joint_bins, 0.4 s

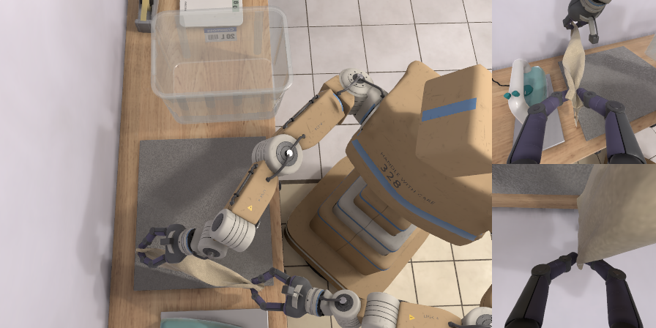R joints 110 6 -116 30 -73 -22 68, 677 -406 194, 54 -60 -59, 74 68 -1, 0, tips 0 0 145, 0 16 145. L joints 108 3 -104 72 -22 4 -162, 555 -135 195, 39 -77 -50, -89 -45 0, 0, tips 0 11 145, 0 -6 143. Torso joints 388. Camera 623 -108 1328, -24 -22 -95, -68 73 0

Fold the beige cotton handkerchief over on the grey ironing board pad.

129 133 130 137 126 126 133 0 128 128 128 128 128 128 131 128 121 132 134 127 134 0 128 128 128 128 128 128 128
